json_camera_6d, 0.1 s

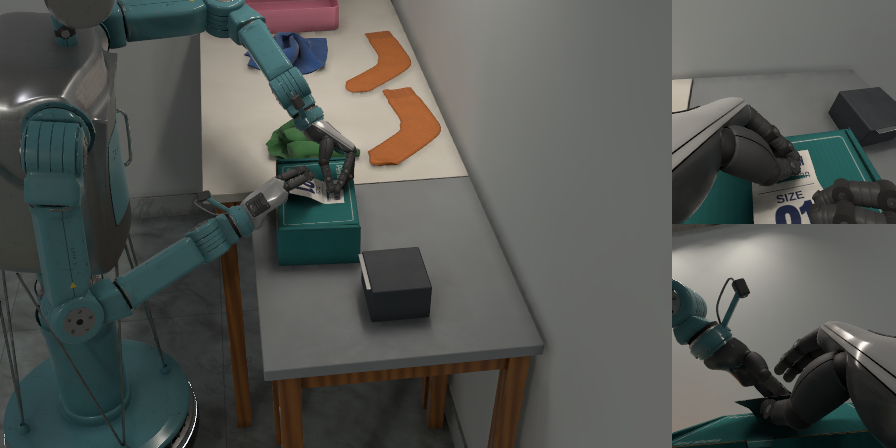R -74 -89 1758, 60 -33 73, 60 -42 -68, 34, tips 14 21 123, 21 69 125, 4 70 125. L -2 -74 1777, -7 99 -14, -96 -10 -26, 0, tips 15 -40 124, 21 -51 126, 5 -45 121. Base. Camera 1119, 0 -80 -60
{"right": {"position": [-0.074, -0.089, 1.758], "rotation": [-0.535, -0.843, 0.053, 0.596, -0.421, -0.684], "gripper": 0.034, "thumb": [0.014, 0.021, 0.123], "index": [0.021, 0.069, 0.125], "middle": [0.004, 0.070, 0.125]}, "left": {"position": [-0.002, -0.074, 1.777], "rotation": [0.267, -0.120, -0.956, -0.961, -0.103, -0.255], "gripper": 0.000, "thumb": [0.015, -0.040, 0.124], "index": [0.021, -0.051, 0.126], "middle": [0.005, -0.045, 0.121]}, "base": [0.000, 0.000, 0.000]}

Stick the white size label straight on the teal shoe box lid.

{"right": {"position": [-0.073, -0.089, 1.759], "rotation": [-0.534, -0.844, 0.053, 0.596, -0.420, -0.684], "gripper": 0.035, "thumb": [0.016, 0.018, 0.124], "index": [0.021, 0.068, 0.125], "middle": [0.004, 0.068, 0.125]}, "left": {"position": [-0.001, -0.071, 1.781], "rotation": [0.269, -0.117, -0.956, -0.961, -0.103, -0.258], "gripper": 0.000, "thumb": [0.016, -0.045, 0.123], "index": [0.021, -0.047, 0.124], "middle": [0.004, -0.052, 0.125]}, "base": [0.000, 0.000, 0.000]}
